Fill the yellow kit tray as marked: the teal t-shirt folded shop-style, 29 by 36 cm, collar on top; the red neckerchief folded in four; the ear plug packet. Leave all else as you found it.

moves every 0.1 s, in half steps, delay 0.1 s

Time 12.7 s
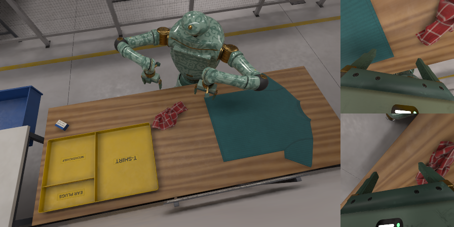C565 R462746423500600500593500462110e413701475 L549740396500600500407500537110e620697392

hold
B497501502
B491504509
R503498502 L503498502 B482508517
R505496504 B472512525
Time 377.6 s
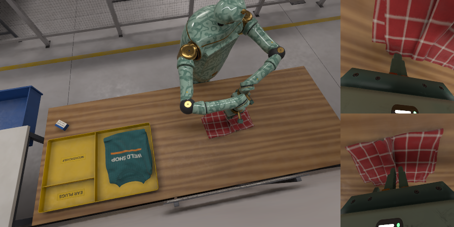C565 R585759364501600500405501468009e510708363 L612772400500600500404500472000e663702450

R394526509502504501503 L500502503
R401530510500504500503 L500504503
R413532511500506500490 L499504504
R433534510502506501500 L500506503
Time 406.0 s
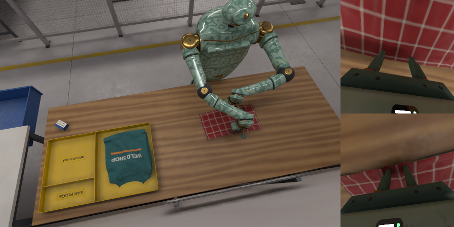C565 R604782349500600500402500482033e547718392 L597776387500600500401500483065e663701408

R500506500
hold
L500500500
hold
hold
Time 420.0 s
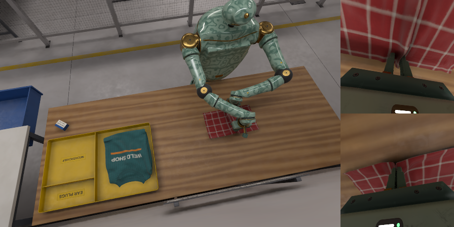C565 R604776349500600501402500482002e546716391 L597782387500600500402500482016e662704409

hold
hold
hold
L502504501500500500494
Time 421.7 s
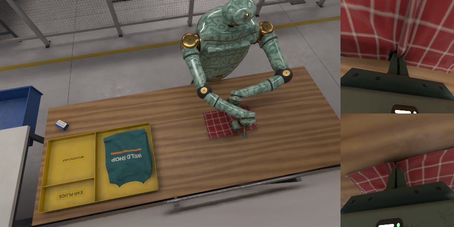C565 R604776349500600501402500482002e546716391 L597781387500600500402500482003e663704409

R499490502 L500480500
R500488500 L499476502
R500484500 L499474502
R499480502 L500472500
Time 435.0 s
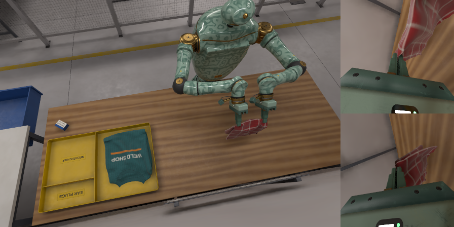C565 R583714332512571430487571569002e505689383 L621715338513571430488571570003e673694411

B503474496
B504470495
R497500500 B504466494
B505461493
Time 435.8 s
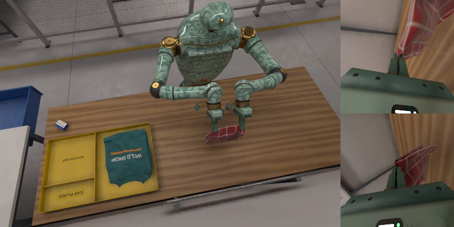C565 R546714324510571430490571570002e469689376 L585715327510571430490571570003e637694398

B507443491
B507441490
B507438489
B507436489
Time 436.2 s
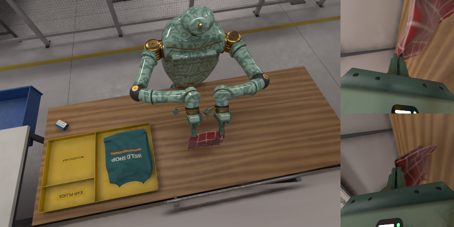C565 R517714317507571430492571570002e440689372 L555716320508571430492571570003e609694389

B507434489
B508432488
B508431488
B508430488
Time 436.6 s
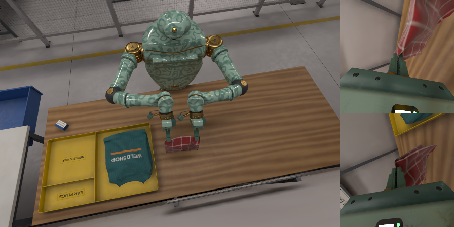C565 R482714311505571429495571570002e407689369 L520715312505571429495571570003e577694379

B508429488
B508428488
B508428487
B508428487
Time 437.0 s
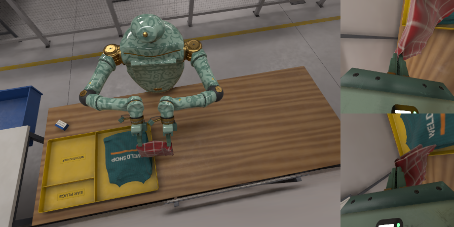C565 R444714306502571429497571571002e371689366 L483716306503571429497571571003e542694370

B508429488
B508431489
B508432488
B508433488
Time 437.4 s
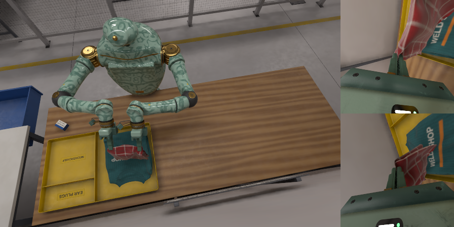C565 R407714302500571429500571571002e337689365 L446715300500571429500571571003e507694363

B508435489
B507437490
B507439490
B507442490
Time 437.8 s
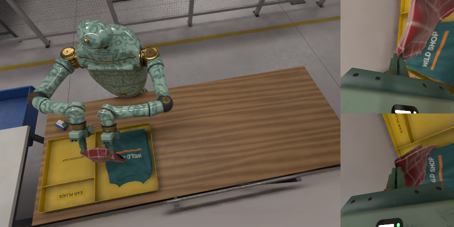C565 R373714300497571429502571571002e306689365 L412716297498571429503571571003e476694358

B506445490
B506448491
B506452492
B505456492
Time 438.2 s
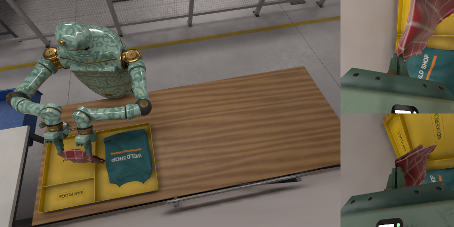C565 R345714299495571429504571570002e280689366 L383715295496571429505571570003e450694354

B505460493
B505463494
B504468495
B503472495
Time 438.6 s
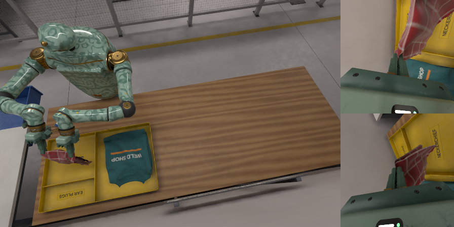C565 R324714299494571429506571570002e262689367 L362715294494571429506571570003e431694351

B502477496
B502481497
B502486497
B501491498
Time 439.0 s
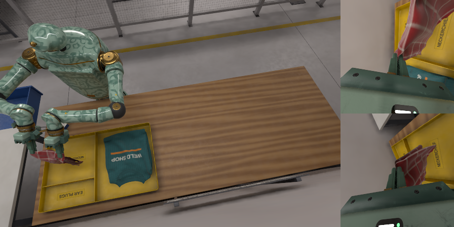C565 R312714299493571430507571570002e252689368 L350715294493571429507571570003e421694350

B501496499
hold
hold
hold
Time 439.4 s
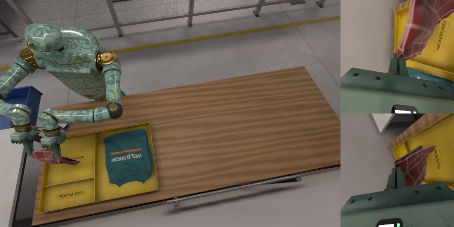C565 R310714299493571430507571570002e251689368 L349715293493571430507571570003e420694350

hold
hold
hold
hold
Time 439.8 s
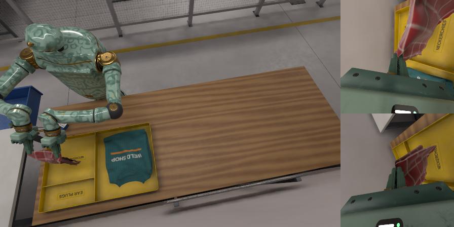C565 R310714299493571430507571570002e251689368 L349716293493571430507571570003e420694350

hold
hold
hold
hold
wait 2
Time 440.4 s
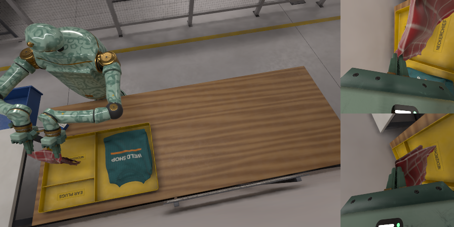C565 R310714299493571430507571570002e251689368 L349715293493571430507571570003e420694350

hold
R502498484498496499500 L503498490498496499500
R505498466497492498500 L505498476497492498500
R507498453495488496500 L506498468495490496500
R506496445495486496500 L508498461494486498500
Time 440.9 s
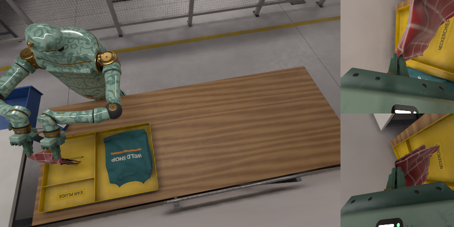C565 R311714294496570428505572570002e252691368 L349715290497570428505572570003e418694350

R505496442494486495500 L509498460494486498500
R508496441492486497500 L509496460494486495500
R510496443492484497500 L508496461494486495500
R510494445494484495500 L510496463494486498500
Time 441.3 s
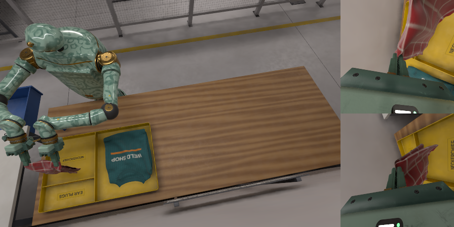C565 R313714281506567426499574567002e256694366 L351715281507567426500574567003e412693349

R511496448492486497500 L509496464493488500500
R512496447490490500500 L509498464492490501500
R513498445489492505500 L507500463492492504500
R511502444490492507500 L507502460491492506500
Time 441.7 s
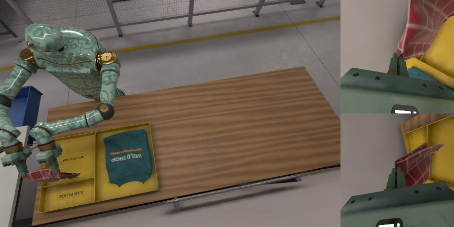C565 R315714268513563424493577563002e263694364 L353715272513563424494577563003e408693349

R511504448490492507500 L507504463490492507500
R510504453490494507500 L506508468491494509500
R508506461491494506500 L503510475491494509500
R506510472492494507500 L503510482492494507500
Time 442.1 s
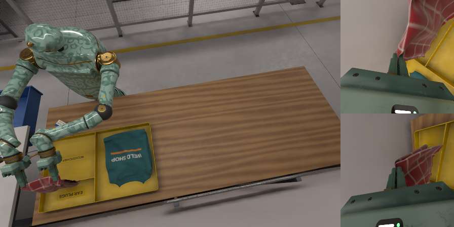C565 R317715257514559421485581557002e273694362 L355717264514559421486581557003e405695349

R504516481 L503516490
R503520485498498503500 L500520493498498503500
R503526490 L501526496498498503500
R502530494499498502500 L500530497499498504500
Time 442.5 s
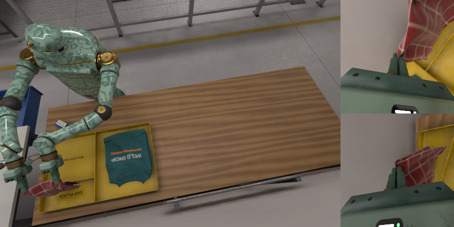C565 R318720253515558420481581555002e278695361 L355721261515557419481582555003e405697349

R500526497 L501526498
R500516500499500502500 L500518500
R500508500
hold
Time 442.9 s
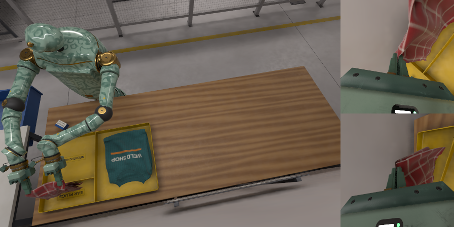C565 R318725252515557419480581554002e279697361 L355726261514558419480581555003e405700349

hold
hold
hold
hold
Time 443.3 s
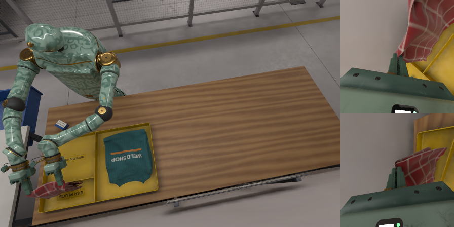C565 R318725252514557419480581554002e279697361 L355726261514558419480581555003e405700349

hold
hold
R500498503
hold
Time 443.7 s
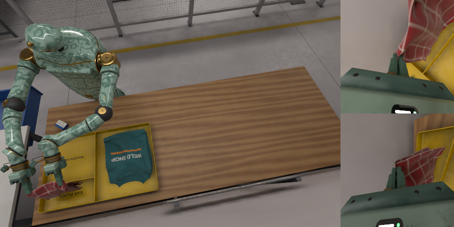C565 R318725252514557419480581554002e279697361 L355726261514558419480581555003e405699349

hold
hold
hold
hold
